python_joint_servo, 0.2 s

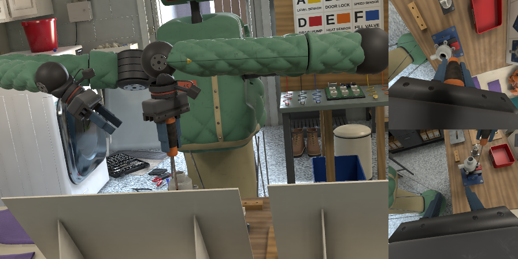R joints 118 72 -111 133 -52 51 138, 552 -192 244, 0 71 -70, 100 0 0, 55. L joints 97 30 -86 110 98 -94 135, 681 -11 218, 0 0 -100, 81 -59 0, 29. Torso joints 631. Camera 1869 259 584, -95 -17 -27, -14 98 -12
right.servo_j([2.064, 1.257, -1.944, 2.317, -0.912, 0.888, 2.415])
right.gripper.move(0.055)
left.servo_j([1.700, 0.516, -1.506, 1.919, 1.708, -1.648, 2.349])
left.gripper.move(0.029)
torso.move(0.631)

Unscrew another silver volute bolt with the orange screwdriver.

right.servo_j([2.066, 1.257, -1.943, 2.317, -0.911, 0.890, 2.416])
left.servo_j([1.711, 0.516, -1.510, 1.918, 1.719, -1.647, 2.374])
left.gripper.move(0.000)
torso.move(0.629)
